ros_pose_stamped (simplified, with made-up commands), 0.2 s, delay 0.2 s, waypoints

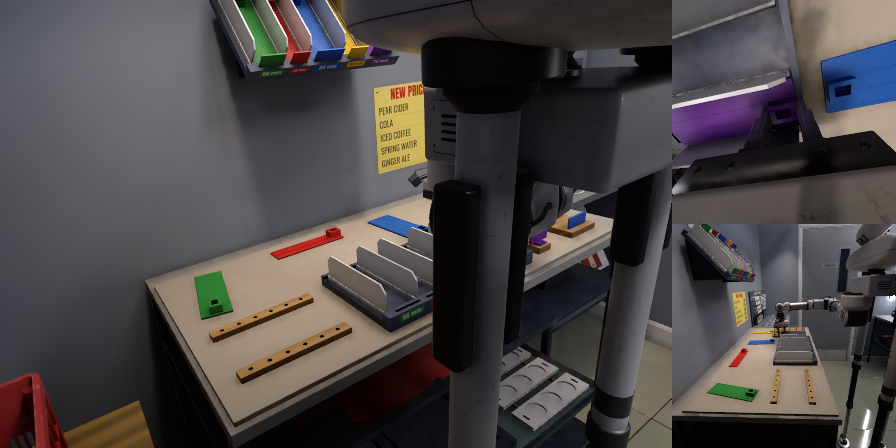R 619 -324 54, -6 6 -100, 100 1 -6, 34. Base. Camera -126 440 484, 80 -48 -36, -54 -84 -9
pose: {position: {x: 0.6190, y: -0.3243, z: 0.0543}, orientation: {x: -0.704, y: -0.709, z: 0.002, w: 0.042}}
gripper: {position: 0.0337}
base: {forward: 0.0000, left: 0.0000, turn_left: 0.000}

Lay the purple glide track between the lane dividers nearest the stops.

pose: {position: {x: 0.6174, y: -0.3232, z: 0.0483}, orientation: {x: -0.706, y: -0.708, z: 0.003, w: 0.000}}
gripper: {position: 0.0000}
base: {forward: 0.0001, left: 0.0002, turn_left: 0.000}
